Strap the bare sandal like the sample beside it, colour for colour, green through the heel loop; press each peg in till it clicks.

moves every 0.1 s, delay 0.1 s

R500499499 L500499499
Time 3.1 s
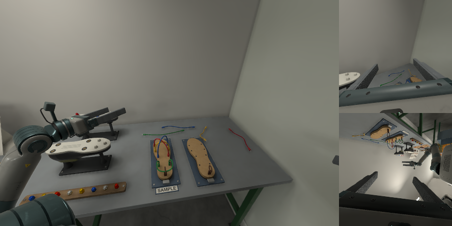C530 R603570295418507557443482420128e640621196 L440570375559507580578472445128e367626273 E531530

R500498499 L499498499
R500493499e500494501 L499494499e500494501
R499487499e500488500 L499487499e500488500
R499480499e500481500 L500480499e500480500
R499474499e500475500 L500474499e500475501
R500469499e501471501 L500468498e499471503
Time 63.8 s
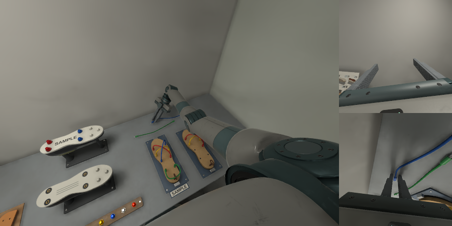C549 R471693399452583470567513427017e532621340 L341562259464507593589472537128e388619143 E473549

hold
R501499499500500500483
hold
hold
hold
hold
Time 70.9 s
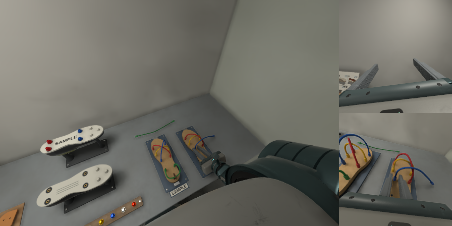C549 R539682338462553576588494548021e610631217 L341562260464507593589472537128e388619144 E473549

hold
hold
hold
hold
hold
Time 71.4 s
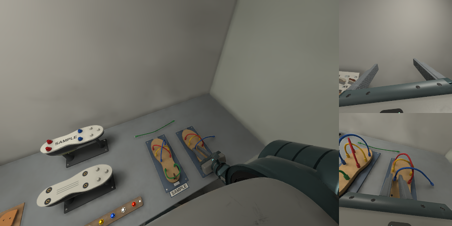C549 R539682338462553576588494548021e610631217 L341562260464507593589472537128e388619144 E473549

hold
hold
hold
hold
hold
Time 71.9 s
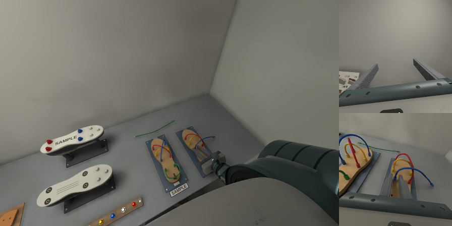C549 R539682338462553576588494548021e610631217 L341562260464507593589472537128e388619144 E473549

hold
hold
R503498496
R505495492
R507492488
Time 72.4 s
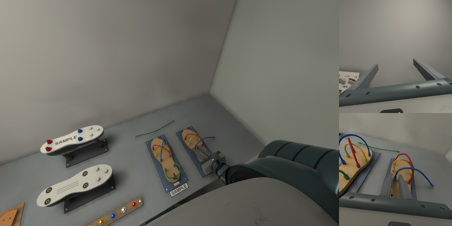C549 R539682338462553576588494548021e610630217 L341562260464507593589472537128e388619144 E473549

R508491487501500499500
R512491489501500496500
R518493494501499491505
R530495506501496479500
R542498517501494468500
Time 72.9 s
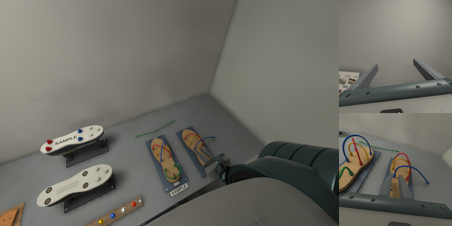C549 R543679333464554576587491548026e612626212 L341562260464507593589472537128e388619144 E473549

R552502528500492460500
R558506534499491457500
R558510538497491456500
R555512539496492457500
R545514537495493460500
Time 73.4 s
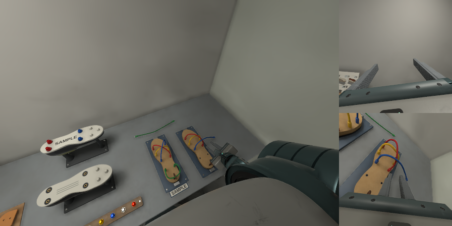C549 R565681345492568572561446558026e626624235 L341562260464507593589472537128e387619144 E473549

R534514532494494464500
R521512525495495473500
R512509518496497482500
R505507511
R501504507499500496500
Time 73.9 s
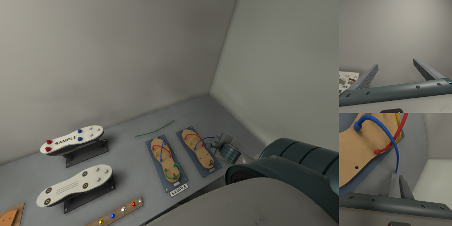C549 R576686355515572568530431566026e626627251 L341562260464507593589472537128e388619143 E473549

R500503503
hold
R500500501
hold
hold
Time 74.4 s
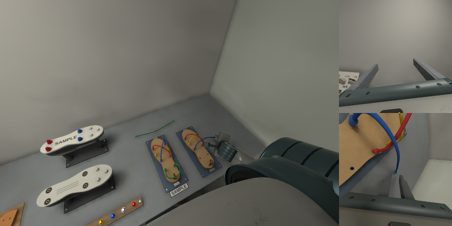C549 R576687357518572567528431567026e625629254 L341562260464507593589472537128e388619143 E473549

hold
R498504504500499499500
R496508509
R494511512
R494510511500500499500
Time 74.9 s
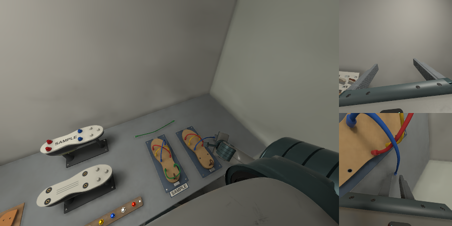C549 R575689360518571568526430567026e624630256 L341562260464507593589472537128e387619144 E473549

R496506507
hold
R500500501
R501500500500500500496
hold
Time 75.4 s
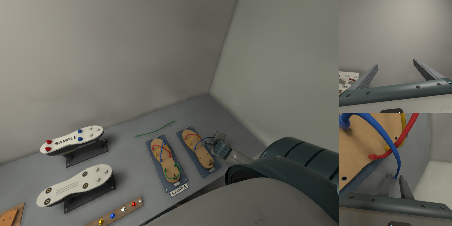C549 R574690362519571568526430567024e622632257 L341562260464507593589472537128e388619143 E473549

R500501500
hold
R500500500500500500495
hold
R501499500500500500483
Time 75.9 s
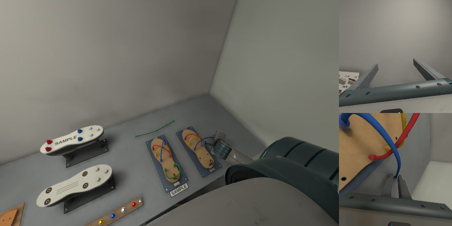C549 R574691362519571568526430567017e622632257 L341562260464507593589472537128e388619143 E473549

hold
hold
R500500500
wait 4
R501500499
hold
hold
R498497499
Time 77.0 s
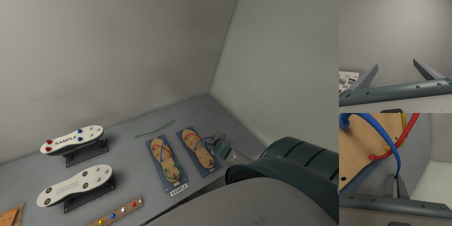C549 R574691362519571568526430567010e622632257 L341562260464507593589472537128e388619143 E473549

R495494500500500501500
R490491502497499501500
R485489504492497503500
R475486508484494506500
R465483510476490511500
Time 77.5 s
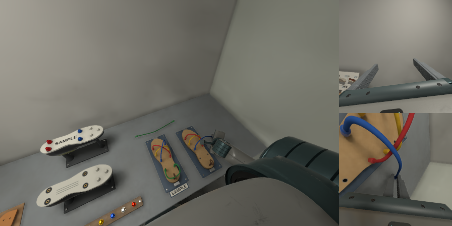C549 R572688362517573566526432569010e621633260 L341562260464507593589472537128e388619144 E473549

R456479510471485516500e506484565
R452477508470482521500e506480562
R453478503471479527500e507478551
R456480500473479531500e509477541
R464487497476479533500e507483527
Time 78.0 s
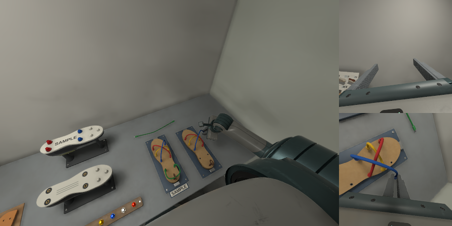C549 R553681365483594530519473594010e625625287 L341562260464507593589472537128e388619143 E473549

R472493496480482532500
R482500497487487525500
R490505498493492517500
R495507499497496509500
R498507498
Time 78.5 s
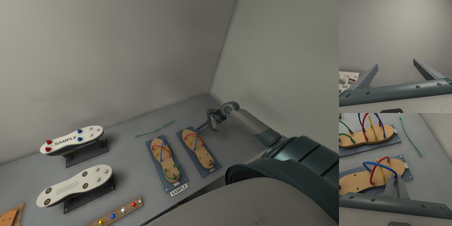C549 R544679365448585503503499600010e625623291 L341562260464507593589472537128e387619143 E473549

hold
hold
R501500499
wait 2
R501501500
R501503500
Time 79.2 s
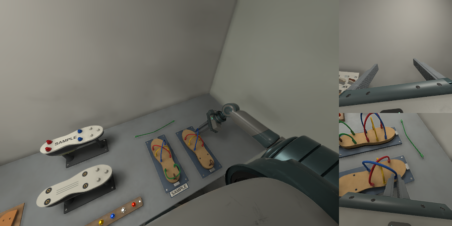C549 R543681365445583501502500600010e624624291 L341562260464507593589472537128e388619143 E473549

R501506500
R500507499
R500508499
R501509499
R502513498
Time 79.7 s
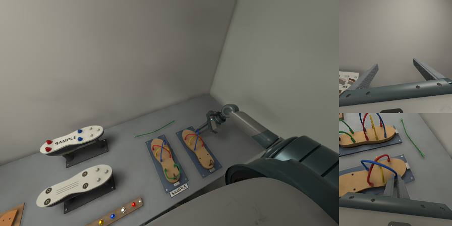C549 R543684365445583501502500600010e623625291 L341562260464507593589472537128e388619143 E473549

R503517497
R503519497
R503519497
hold
R503515497
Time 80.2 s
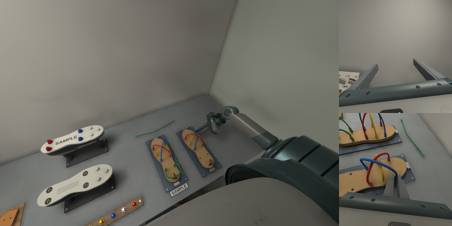C549 R544686366443582502502499600010e623626291 L341562260464507593589471537128e388619144 E473549

R502510498
R501504499
R501502499
hold
hold
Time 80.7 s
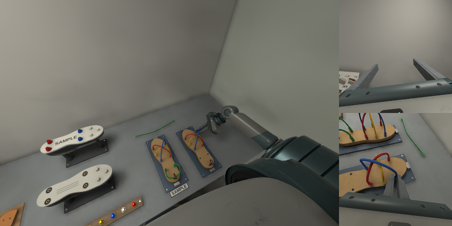C549 R543685365444583501502500600010e623625290 L341562260464507593589472537128e388619143 E473549

hold
R501499499500500500500
hold
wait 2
R501499499500500500511
hold
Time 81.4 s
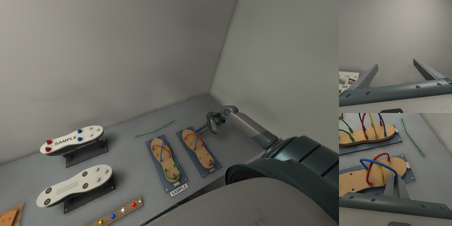C549 R543685365444583501502500600010e623625290 L341562260464507593589472537128e388619143 E473549

hold
hold
R504497499
R508492499500500499500
R516482499
R522473500499501499505
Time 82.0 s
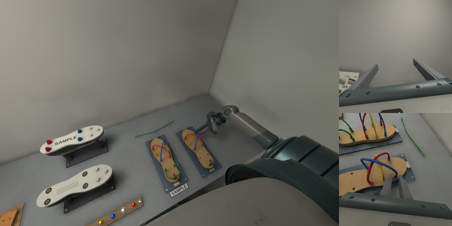C549 R545684365445583501502500600021e625623290 L341562260464507593589472537128e388619143 E473549

R522465501495506500500
R516462502490512501500
R504462505482521502500
R492464508476529503500
R479468510471534503500
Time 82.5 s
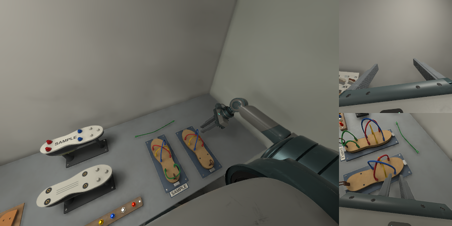C549 R551670366444583499518513598026e630616293 L341562260464507593589472537128e387619143 E473549

R469472510469535503500
R460477510468535502500e475512529
R453480510468535502500e469516529
R447485509468535502500e463520529
R442488508468534501500
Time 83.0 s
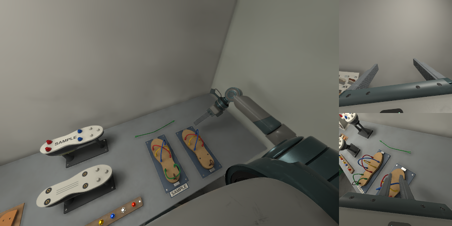C549 R536660370439579493559551563026e620621305 L341562260464507593589472537128e387619143 E473549

R437493506468533501500
R433497505468532501500
R431502504468531500500
R429506502468530500500
R429510500468529499500
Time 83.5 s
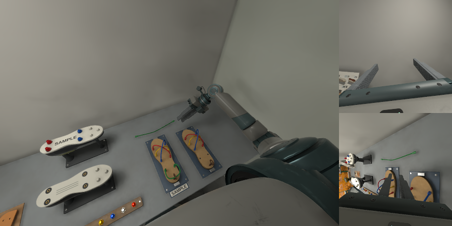C549 R512658373434574487574567508026e604628314 L341562260464507593589472537128e388619143 E473549

R429514498468528499500e439525508
R430518497468528499500e438524504
R431521495468527499500e438523500
R433525493467527498500
R435527492466526497500
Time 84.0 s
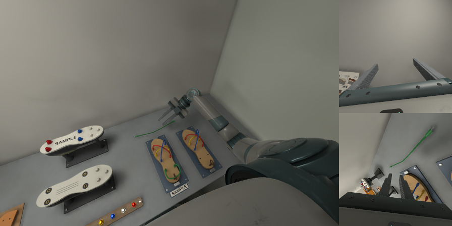C549 R480666373428567481564553444026e574639318 L341562259464507593589472537128e388619143 E473549

R439531490465525497500
R443533490466524496500
R450535489469522496500
R457533490474518496500
R469528492481513498500
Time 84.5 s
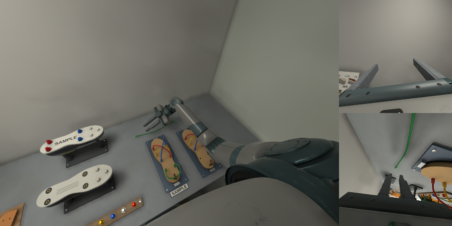C549 R456679369424560475540513409026e553644315 L341562259464507593589472537128e388619143 E473549

R479522494489508499500
R489515496495504499500
R495510498
hold
R500502499500500500500
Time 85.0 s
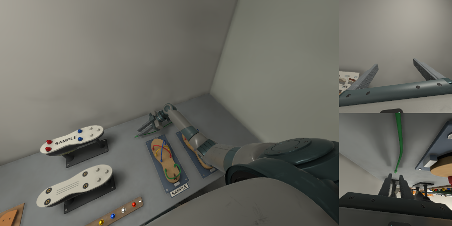C549 R448687367422558474531500405026e547645314 L341562259464507593589472537128e388619143 E473549

hold
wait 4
R502499500
R502498500
hold
hold
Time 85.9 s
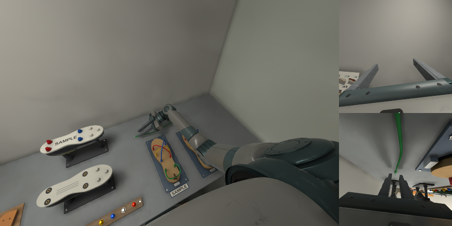C549 R448687367423558474531499405026e547645314 L341562259464507593589472537128e388619143 E473549

hold
R499505499
R496510498501501499500
R494514497
R494513497500500499496
R497509498500500500500
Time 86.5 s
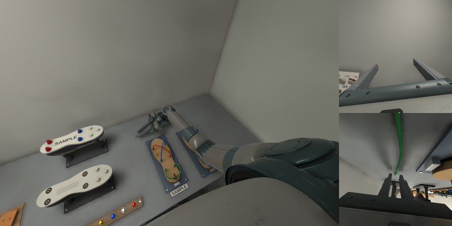C549 R446690367423559475531500405026e546645313 L341562259464507593589472537128e388619143 E473549

R499505499
hold
hold
hold
R500499500500500500495
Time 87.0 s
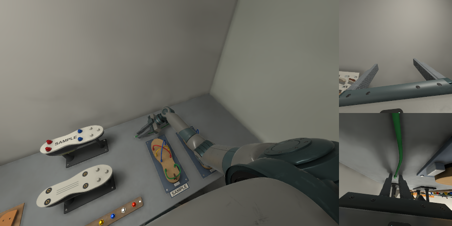C549 R445693367423559475531500405022e545645313 L341562259464507593589472537128e388619143 E473549

hold
hold
hold
R502498499500500500483
hold
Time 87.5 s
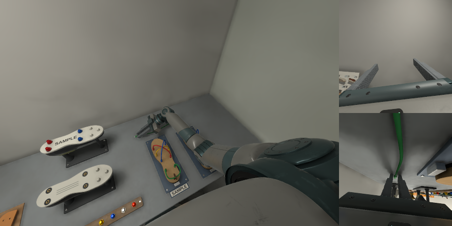C549 R445693367423559475531500405005e544645313 L341562259464507593589472537128e388619143 E473549

hold
hold
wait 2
R501496500
R502492500
R504486499
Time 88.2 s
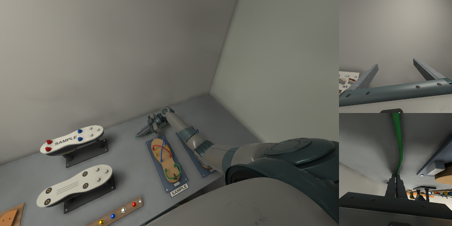C549 R445692367423559475531500405004e545645313 L341562259464507593589472537128e388619143 E473549

R508481498501500500500
R516470495505498502500
R525459493510494504500
R532453490520489507500
R536453488529483509500
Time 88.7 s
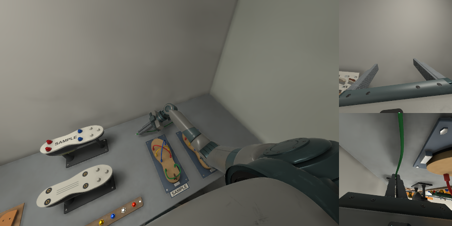C549 R452679365423559478535511407004e554647311 L341562259464507593589472537128e388619143 E473549

R538457487536480510500
R539460487540478510500
R542463487541478509500
R545465486541478508500
R549466485540478507500
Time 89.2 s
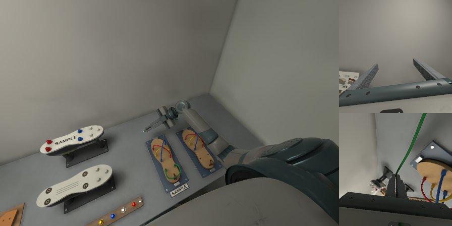C549 R468663360420559488554560441004e576646306 L341562259464507593589472537128e388619143 E473549

R552468483540478505500
R555471482540479503500
R558473481540479502500e565479477
R561477480540480500500e566475472
R564481479539480498500e567470467
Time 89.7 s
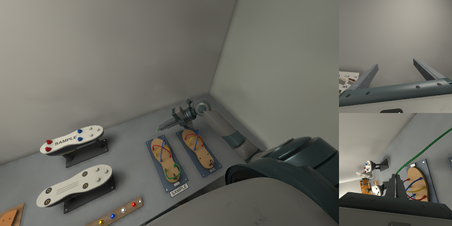C549 R488652353420560498560580495004e597640300 L341562260464507593589472537128e388619143 E473549

R566487478538481496500e568465462
R568492478538481494500e567460456
R569499477537481491500e563458450
R569504477536481489500e556456445
R570512477534481486500e548457441
